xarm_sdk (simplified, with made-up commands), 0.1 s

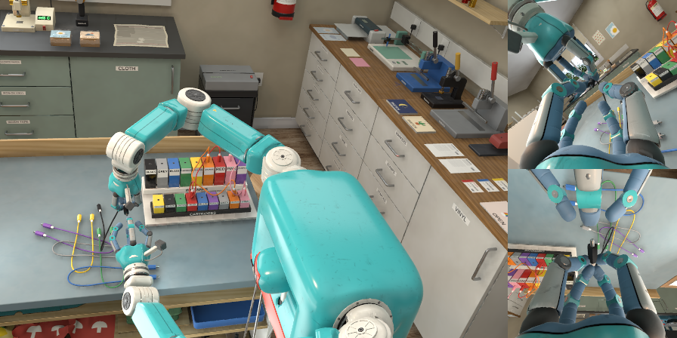R 438 -349 241, 2 -27 -96, 76 -62 19, 7, tips 0 -13 123, 15 0 123, 0 8 120, -4 0 119. L 431 -278 218, 8 -96 25, -100 -8 0, 30, tips 0 22 123, 21 0 123, 0 -22 123, -22 0 123. Base. Camera 459 746 1123, -26 -78 -56, -96 23 12
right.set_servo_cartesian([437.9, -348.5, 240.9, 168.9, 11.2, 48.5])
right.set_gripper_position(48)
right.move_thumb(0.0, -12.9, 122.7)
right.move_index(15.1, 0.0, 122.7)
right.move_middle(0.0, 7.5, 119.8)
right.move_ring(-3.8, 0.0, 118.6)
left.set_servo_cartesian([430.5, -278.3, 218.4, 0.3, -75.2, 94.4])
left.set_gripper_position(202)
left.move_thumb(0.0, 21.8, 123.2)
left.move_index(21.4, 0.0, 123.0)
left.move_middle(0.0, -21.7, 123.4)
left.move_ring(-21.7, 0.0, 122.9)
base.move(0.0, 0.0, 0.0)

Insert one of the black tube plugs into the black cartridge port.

right.set_servo_cartesian([433.3, -321.9, 240.2, 162.3, 16.4, 46.1])
right.set_gripper_position(0)
right.move_thumb(0.0, -2.4, 117.3)
right.move_index(-0.1, 0.0, 115.1)
right.move_middle(0.0, -1.1, 114.8)
right.move_ring(1.4, 0.0, 115.1)
left.set_servo_cartesian([430.1, -278.0, 218.4, -0.6, -75.5, 95.7])
left.set_gripper_position(199)
left.move_thumb(0.0, 22.0, 123.3)
left.move_index(21.8, 0.0, 122.3)
left.move_middle(0.0, -21.6, 123.4)
left.move_ring(-22.6, 0.0, 122.8)
